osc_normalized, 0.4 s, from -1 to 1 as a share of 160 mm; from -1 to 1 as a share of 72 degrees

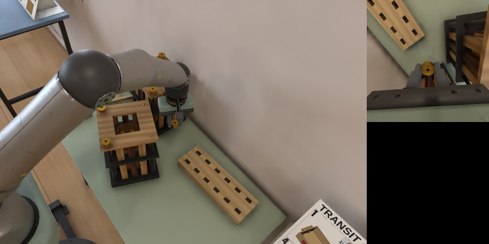R 607 33 213, 1 0 -100, -90 44 -1, 26. Base. Camera 214 -436 985, 42 46 -78, 78 -62 6

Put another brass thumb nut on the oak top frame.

[-0.261, -0.039, 0.452, -0.001, 0.001, 0.172, 0.70, 0.000, 0.000, 0.000]
